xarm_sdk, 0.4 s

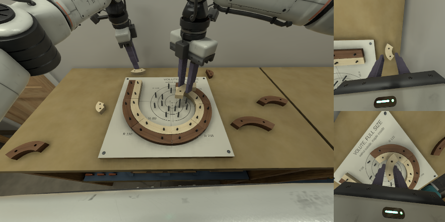R 466 -81 90, -1 -1 -100, -81 -59 1, 29. L 680 134 65, 14 -9 -99, 98 13 13, 41. Base. Head -2 53. Camera 144 -2 367, 60 -2 -80, -4 -100 0
right.set_servo_cartesian([466.1, -81.5, 89.8, 179.3, -0.2, -54.2])
right.set_gripper_position(195)
left.set_servo_cartesian([679.9, 133.8, 65.4, 172.3, 5.9, 96.5])
left.set_gripper_position(271)
base.move(0.0, 0.0, 0.0)
head.move(-2.0, 53.0)

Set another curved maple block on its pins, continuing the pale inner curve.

right.set_servo_cartesian([493.1, -13.9, 80.3, 179.9, -0.1, -46.8])
right.set_gripper_position(115)
left.set_servo_cartesian([683.0, 135.4, 57.7, 171.8, 5.9, 96.9])
base.move(-0.1, 0.0, 0.0)
